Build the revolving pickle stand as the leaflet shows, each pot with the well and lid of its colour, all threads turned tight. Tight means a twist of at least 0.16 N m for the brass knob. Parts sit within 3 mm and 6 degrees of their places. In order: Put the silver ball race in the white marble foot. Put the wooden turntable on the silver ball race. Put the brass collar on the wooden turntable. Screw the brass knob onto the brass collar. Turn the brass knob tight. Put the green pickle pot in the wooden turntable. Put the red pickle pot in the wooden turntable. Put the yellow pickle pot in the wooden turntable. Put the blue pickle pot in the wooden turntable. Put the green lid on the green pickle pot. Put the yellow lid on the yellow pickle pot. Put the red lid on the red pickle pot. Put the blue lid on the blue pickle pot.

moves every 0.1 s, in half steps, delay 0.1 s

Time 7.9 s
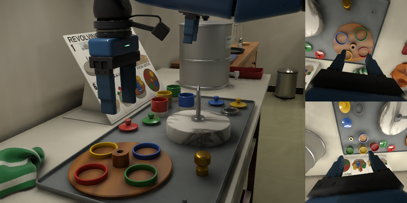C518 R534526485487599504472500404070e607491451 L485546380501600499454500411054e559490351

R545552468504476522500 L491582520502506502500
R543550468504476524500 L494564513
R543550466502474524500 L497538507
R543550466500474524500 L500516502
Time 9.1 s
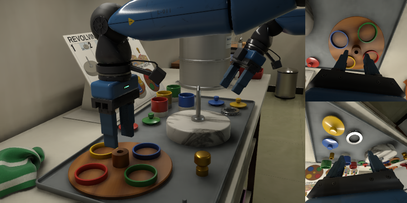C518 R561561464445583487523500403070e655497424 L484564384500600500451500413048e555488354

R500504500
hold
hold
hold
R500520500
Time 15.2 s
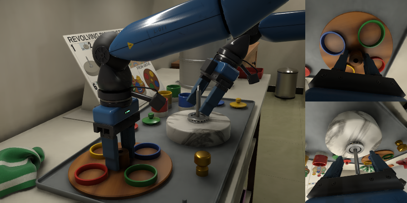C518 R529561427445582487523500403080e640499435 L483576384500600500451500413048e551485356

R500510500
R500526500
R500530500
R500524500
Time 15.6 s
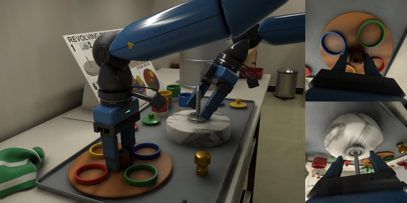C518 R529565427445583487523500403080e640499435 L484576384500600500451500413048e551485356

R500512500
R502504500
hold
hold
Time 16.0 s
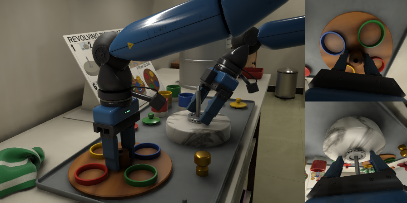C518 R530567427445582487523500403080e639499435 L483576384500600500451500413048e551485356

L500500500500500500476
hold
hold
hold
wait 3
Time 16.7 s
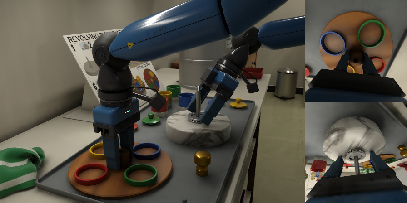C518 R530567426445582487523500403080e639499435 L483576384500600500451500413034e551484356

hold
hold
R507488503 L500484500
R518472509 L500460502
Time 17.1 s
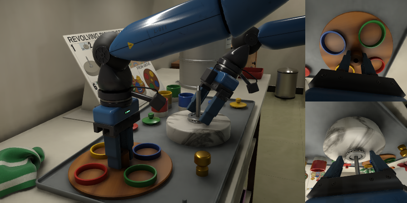C518 R530567427445582487523500403080e639499435 L483576384500600500451500413033e551485356

R526464534503502491500 L507430507500504500500
R529464564503504483500 L518408513500510500500
R523474587504506477500 L531404525500512500500
R516488603505508473500 L541408540500512500500
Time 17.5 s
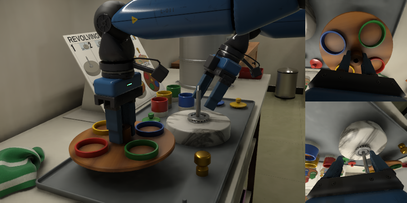C518 R534560434450586489522500402080e643499435 L485563385500600500448500415033e557488354

R506500608507508468500 L554422552500514500500
R503506609506508466500 L563436558500516498500
R498508608506508466500 L572450565500516498500
R500510608506508466500 L577458570500516500500
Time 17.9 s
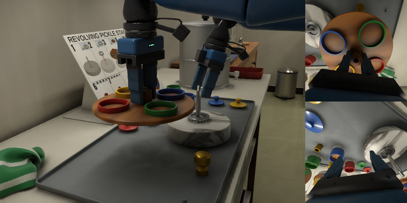C518 R536560460472596495515499401080e631498438 L498544397500600500438500421033e565492355

R500510608505508469500 L581468571500516500500
R498510608505508471500 L582474573500516498500
R496508596504506475500 L582482573500514498500
R495506578503504483500 L582490575500514500500
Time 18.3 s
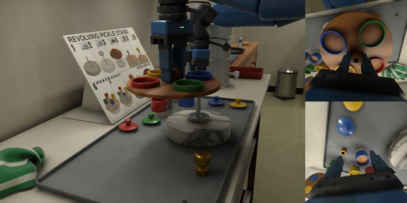C518 R536563483494600499510500400080e613493448 L516538413500600500429500429033e572493358

R496504549503502491500 L574502566500510500500
R498502525 L562510552500506500500
L540512532502504498500
R502498500 L517508513
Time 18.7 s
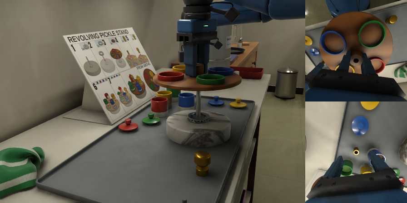C518 R535564492500600500509500400080e604488455 L530539426500600499425499434033e577493362

L503504504
hold
hold
hold
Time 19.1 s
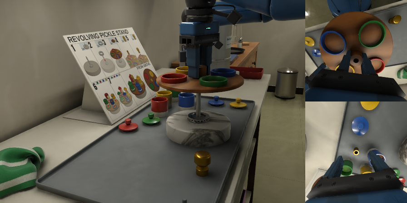C518 R535564492500600500509500400080e604488455 L531540427501600500425501434033e577493363

hold
hold
hold
L502496498
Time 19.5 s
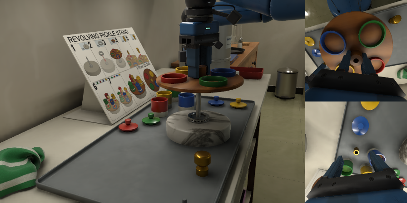C518 R535564492500600500509500400080e604488455 L531540427501600500425501434033e577493363

hold
R502498500
hold
hold
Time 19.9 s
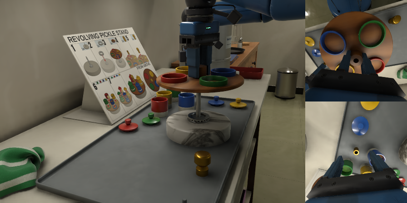C518 R535563492500600500509500400080e604489455 L531540427501600500425501434033e577493363

R500498500500500500460
R500500498500500500460
R500500498500500500460
hold
R500498500500500500466
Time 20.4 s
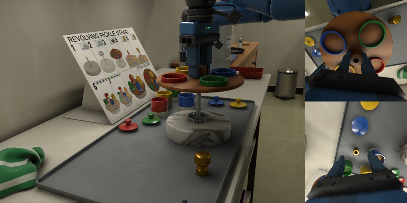C518 R535564492500600500509500400069e604489455 L531540427501600500425501434033e577493363

hold
hold
hold
R502504500 L502500500
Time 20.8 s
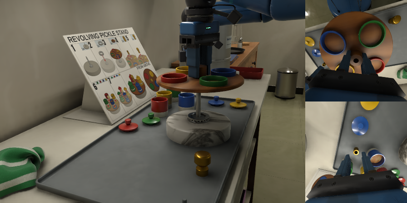C518 R535563492500600500509500400035e604488455 L531540427501600500425501434033e577493363

R500522500 L502510500
R498538500 L502518500
R500548500 L500522500500498502500
R500548500 L500522500
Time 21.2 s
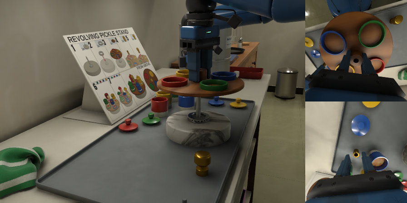C518 R535569492500600500509500400035e603488456 L531543427500600500425500434033e577493362

R502536500 L500526500500498500500
R500522500 L500532500
L502544500
L502552500
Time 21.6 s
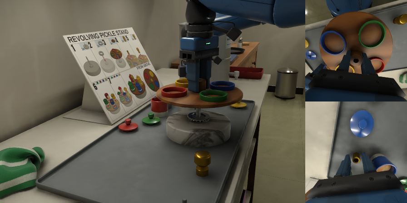C518 R535577492500600500509500400035e599485457 L531550427500600500426500433033e578493362

L502552502
L502546502
L502534502
L502520500
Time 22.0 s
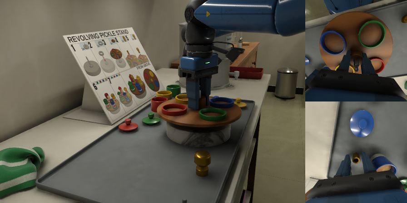C518 R535577492500600500509500400035e599485457 L531562427500600500426500433033e578493362

R502500500
hold
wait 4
R500500500
hold
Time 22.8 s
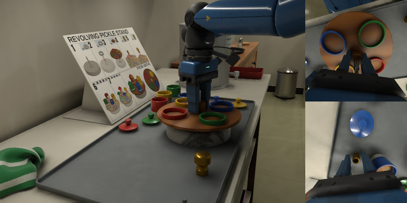C518 R535577492500600500509500400035e600485457 L531563427500600500426500433033e577493362

hold
R500498500500500500475 L502500502500500500514
hold
hold
hold
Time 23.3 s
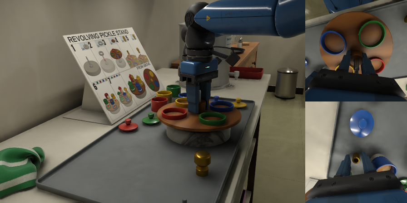C518 R535577492500600500509500400035e599485458 L531563427500600500426500433034e577493363

L500500500
hold
hold
R500484500 L500484498
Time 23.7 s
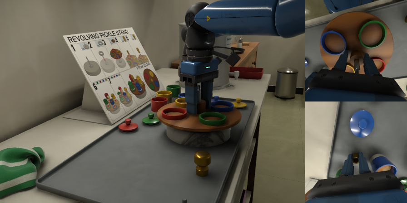C518 R535577492500600500509500400019e599485458 L531563427500600500426500433047e577493363

R502462498 L502462498
R506438485 L513458471500496500500
R511420468 L527466434500490500500
R515418445 L528482406500484500500
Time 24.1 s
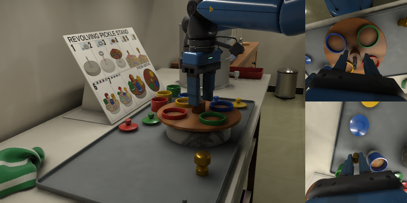C518 R535567490500600500509500400019e603488455 L533557423500600500427500432047e579494360

R513424425 L520494393500480500500
R507436413 L505506389500478498500
R503446408 L492512392498478498500
R496456405 L476516397498478500500
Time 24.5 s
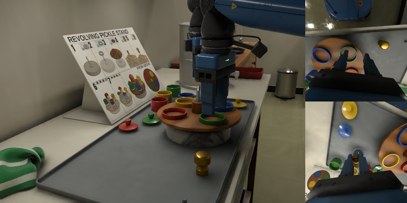C518 R538553476500600501509501400019e612493446 L536555403500600501437501423047e590498344

R489460402 L465520401498480500500
R487464399 L459526418498484500500
R482468398 L463530435498488500500
R480474396 L473524460
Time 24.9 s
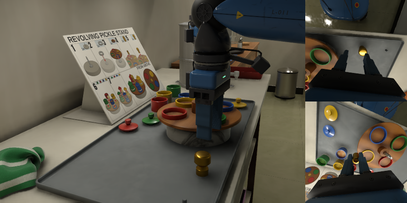C518 R536543452500600501509501400019e614494440 L529560380501600500449501414047e596499337

R478480396 L487516484
R482490408
R487500423
R492506451
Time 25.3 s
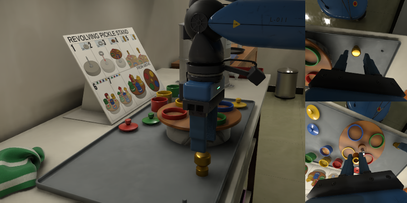C518 R532539431500600501509501400019e611493434 L526563377500600500451500413047e595499338

R497508480
R499506496
hold
L500500500
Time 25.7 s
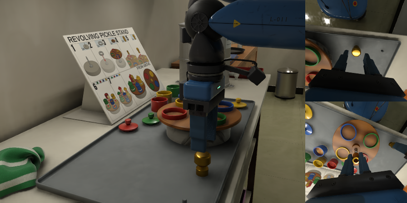C518 R531541427500600500509500400019e610493433 L526563377500600500451500413047e595499338

hold
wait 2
R502510500 L500514500
R502522500 L498528500
R502526500 L498536500
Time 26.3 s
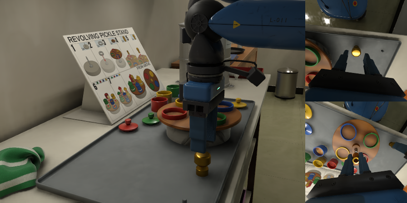C518 R531541427500600500509500400019e610493433 L526564377500600500451500413047e595499338

R500528500 L500536500
R500532500 L500528500
R500536500 L500518500
R502534500 L500508500
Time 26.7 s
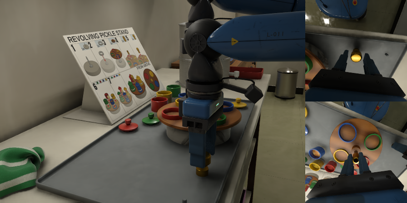C518 R531547427500600500509500400019e610493433 L526572377500600500451500413047e594499338

R502526500 L500502500
R502514500
hold
hold
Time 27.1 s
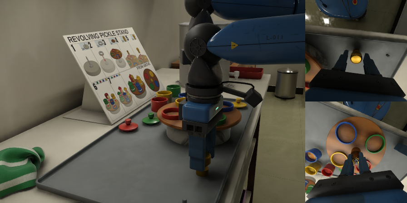C518 R531554427500600500509500400019e611493433 L526573377500600500451500413047e594499338

R500500500
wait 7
R500500500500500500516 L500500500500500500475
hold
hold
hold
hold
hold
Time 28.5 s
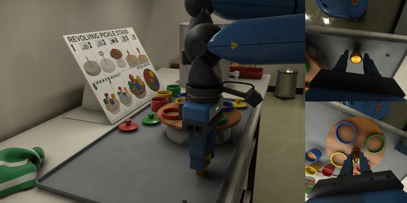C518 R531554427500600500509500400030e610493433 L526573377500600500451500413038e594499338

hold
hold
R502494500 L500494500
R506480499 L501480504
R514468502499500504500 L502462512500498500500
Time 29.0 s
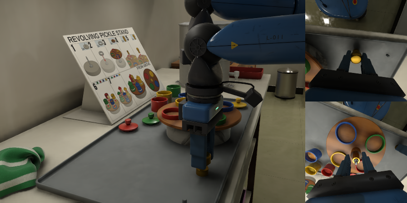C518 R531554427500600500509500400035e611493433 L526573377500600500451500413033e594499338

R540468511499500516500 L503446532500494500500
R567476525497500531500 L507436554500490500500
R574488542497500541500 L510434569500488500500
R566498556496500545500 L511438577500486500500
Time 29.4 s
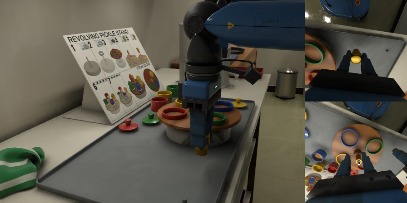C518 R539547429488599499509500400035e626497434 L526562383500600500455500411033e592499339

R558506567496500545500 L510440581500484500500
R552512568497500541500 L508442580500482500500
R542520556499500531500 L506446580502484498500
R533526541499502520500 L506448582502484498500
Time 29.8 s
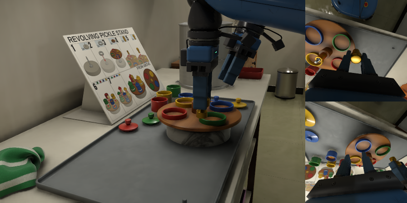C518 R551547441460591496509499400035e656497433 L528551399500600499464499407033e586498346

R518522523500502510500 L508450582500484500500
R508512509501500504500 L510454581500488500500
L509468574502492500500
R500502500 L506484556502494500500
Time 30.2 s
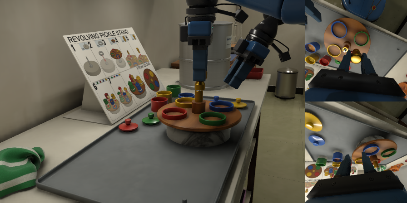C518 R557552448448585495508500400035e664495428 L530539417500600499475499403033e579495358

L503498530
L502502510
hold
L500500498
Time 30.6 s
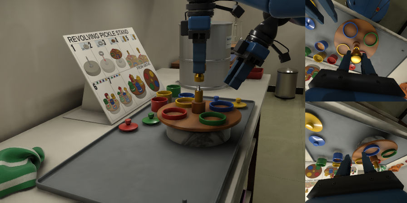C518 R557552449448585496508500400035e664495428 L531537427500600500479500402033e577493363

hold
hold
hold
hold
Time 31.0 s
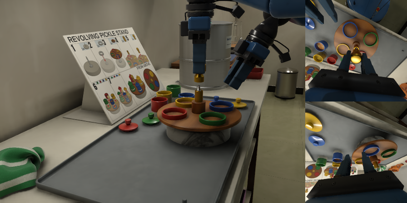C518 R557552448448585496508500400035e664495428 L531537427500600500479500402033e577493363

hold
hold
L500508498
L500518498
L500520500
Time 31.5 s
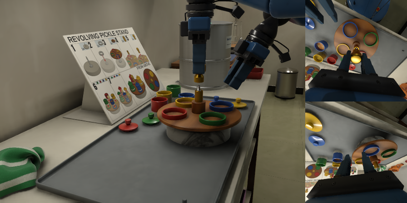C518 R557552448448585496508500400035e664495428 L531538427500600500479500402033e577493363

L500518500
L500510500
hold
hold
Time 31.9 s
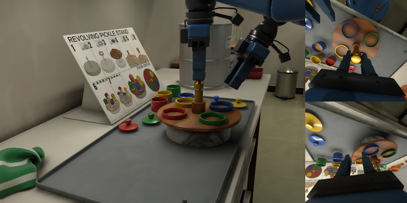C518 R557552448448585496508500400035e664495428 L531541427500600500479500402033e577493363

hold
L500502500500544500500
L500502500500590500500
L500502500500606500500
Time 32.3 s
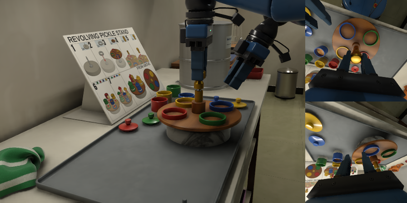C518 R557552448448585496508500400035e664495428 L531541427500600500457500410033e577493363

L500502500500608500500
L500502500500608500500
L500502502500606500500
L500502502500606500500
